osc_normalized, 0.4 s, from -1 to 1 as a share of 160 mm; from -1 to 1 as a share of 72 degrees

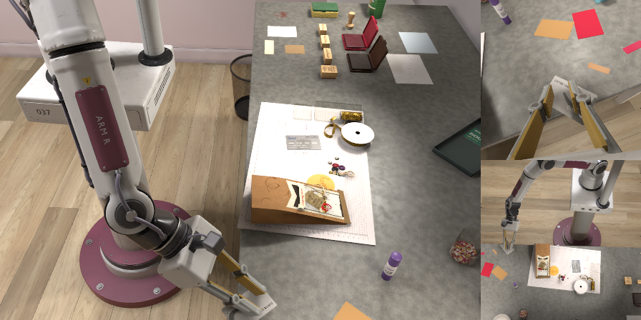R 514 488 772, 9 69 -72, 99 -12 0, 28. Camera 840 508 1444, -70 -9 -71, -12 99 0

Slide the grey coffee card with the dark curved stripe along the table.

[0.013, -0.015, 0.000, -0.004, 0.004, -0.179, 0.61]
